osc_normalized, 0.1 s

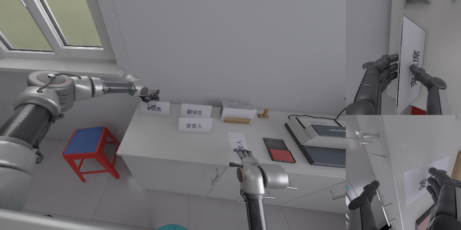R 460 -301 -5, 56 0 -83, 83 0 56, 109, tips 0 -65 145, 23 63 147, 0 62 147, -23 62 147. L 789 212 77, 38 -31 -87, -92 -1 -39, 23, tips 0 23 145, 23 -18 147, 0 -18 147, -23 -17 147. Base. Camera 130 10 646, 70 8 -71, 12 -99 0

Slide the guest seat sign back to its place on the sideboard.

[0.009, 0.004, -0.033, 0.000, 0.000, 0.000, -0.74, 0.000, 0.000, 0.000, 0.000, 0.000, 0.000, 0.000, 0.000, 0.000, 0.000, 0.000, 0.000, 0.000, 0.000, 0.014, 0.000, 0.000, 0.000, 0.60, 0.000, 0.000, 0.000, 0.000, -0.008, 0.001, 0.000, -0.008, 0.001, 0.000, -0.008, 0.001, 0.000, 0.000, 0.000]
